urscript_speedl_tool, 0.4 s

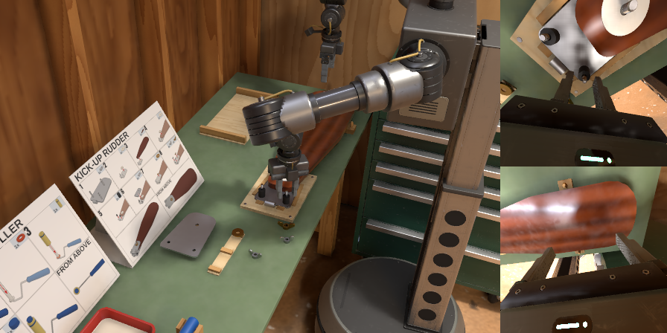R 282 921 1832, 0 100 0, 32 0 95, 110. L 115 1067 1321, 0 100 0, 97 0 25, 36. Base. Camera 1124, 0 59 81, 100 0 0

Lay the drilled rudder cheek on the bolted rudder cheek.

speedl(in_tool([0.000, 0.000, 0.000, 0.00, 0.00, 0.00]), a=5) # right
rq_move(0) # right
speedl(in_tool([-0.025, -0.142, -0.130, 0.00, 0.00, -1.24]), a=5) # left
rq_move(172) # left
set_base([0.000, 0.000, 0.000])
